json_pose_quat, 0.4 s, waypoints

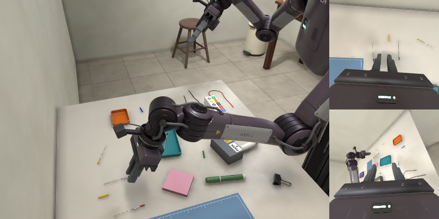R 489 -141 267, 50 71 -50, 25 -67 -70, 45. L 637 386 90, 40 16 -90, 36 -93 -1, 17. Base. Camera 497 854 673, 8 -79 -60, -99 -10 -1
{"right": {"position": [0.489, -0.141, 0.267], "rotation": [0.406, -0.865, -0.009, -0.295], "gripper": 0.045}, "left": {"position": [0.637, 0.386, 0.090], "rotation": [0.043, -0.959, -0.176, -0.216], "gripper": 0.017}, "base": [0.000, 0.000, 0.000]}

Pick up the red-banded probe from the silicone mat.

{"right": {"position": [0.490, -0.192, 0.287], "rotation": [0.433, -0.883, 0.089, -0.157], "gripper": 0.030}, "left": {"position": [0.628, 0.432, 0.040], "rotation": [0.058, -0.942, -0.248, -0.219], "gripper": 0.016}, "base": [0.000, 0.001, -0.001]}
